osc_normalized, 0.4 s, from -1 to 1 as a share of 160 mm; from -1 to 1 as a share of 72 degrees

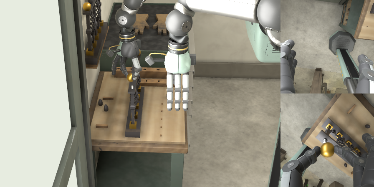R 570 1 1138, -6 8 -99, 67 -73 -10, 23, tips 0 -21 144, 23 77 145, 0 20 146, -23 82 143. L 408 339 1268, 0 0 -100, 0 -100 0, 126, tips 0 76 145, 23 -74 147, 0 -74 147, -23 -74 147. Base. Camera 479 1578 2025, 3 -85 -52, -100 -3 -1

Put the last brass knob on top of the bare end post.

[-0.054, 0.005, 0.022, 0.005, 0.006, 0.016, 0.86, 0.000, 0.000, 0.000, 0.000, 0.000, 0.000, 0.000, 0.000, 0.000, 0.000, 0.000, 0.000, 0.002, 0.000, -0.001, 0.000, 0.000, 0.000, -1.00, 0.000, 0.000, 0.000, 0.000, 0.000, 0.000, 0.000, 0.000, 0.000, 0.000, 0.000, 0.000, 0.000, 0.000, 0.000]
